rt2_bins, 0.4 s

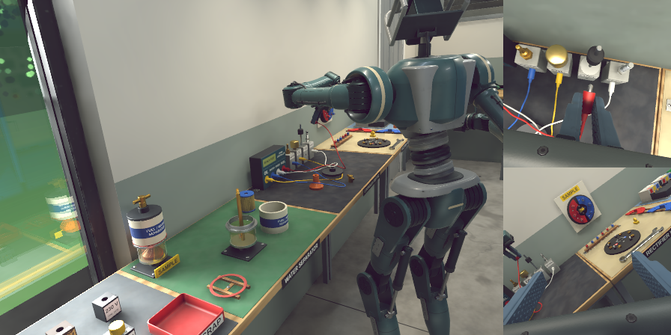R 279 -341 188, 96 26 -7, 22 -91 -34, 110. L 574 110 214, 37 25 -90, 55 -84 -1, 14. Base. Camera -951 955 567, 90 -30 -31, -34 -93 -10

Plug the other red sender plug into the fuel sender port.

0 128 128 128 128 128 128 0 139 118 63 121 139 135 254 128 128 128
